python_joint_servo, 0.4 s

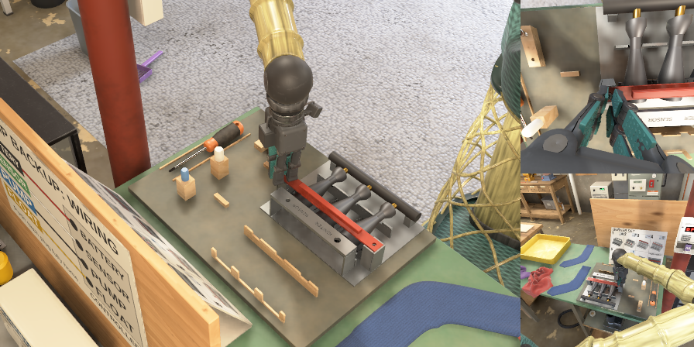R joints 119 72 53 118 93 77 -102, 626 -416 100, 1 0 -100, 57 82 0, 9. Torso joints 614. Camera 1481 71 1108, -59 -37 -72, -54 84 1
arm.servo_j([2.080, 1.256, 0.920, 2.058, 1.619, 1.345, -1.786])
arm.gripper.move(0.009)
torso.move(0.614)

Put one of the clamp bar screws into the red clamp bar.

arm.servo_j([2.100, 1.264, 0.894, 2.066, 1.615, 1.344, -1.135])
arm.gripper.move(0.000)
